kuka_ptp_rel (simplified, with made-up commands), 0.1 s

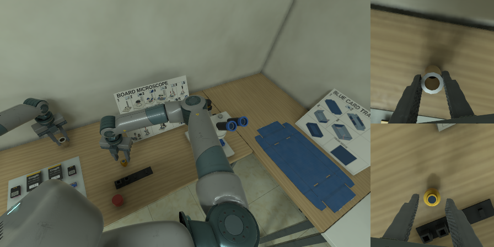R joints 83 14 -101 99 -99 79 -73, 546 16 72, 0 0 -100, -36 -93 0, 48. L joints 85 31 -109 60 97 -69 57, 750 317 45, 0 0 -100, 49 -87 0, 36. Torso joints 747. Base. Camera 48 -98 909, 59 -24 -77, -29 -96 8

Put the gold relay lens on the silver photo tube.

R: PTP_REL {A1 -0.72, A2 -0.16, A3 -0.39, A4 -0.56, A5 -0.68, A6 -0.50, A7 -0.17}
L: GRIP(26.0)
